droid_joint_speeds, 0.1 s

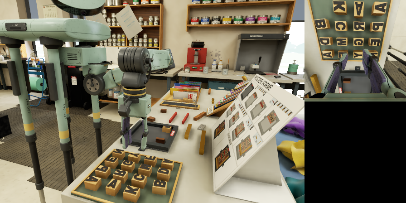R joints -8 109 83 99 70 93 -3, 581 -344 79, 0 1 -100, -100 -1 0, 41. Torso joints 619. Base. Camera 787 -818 365, -29 91 -29, 95 31 2

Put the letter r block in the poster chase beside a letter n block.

[0.56, -0.03, 0.18, -0.49, 0.06, 0.00, -0.04, 0.65, 0.000, 0.000, 0.000, 0.00]
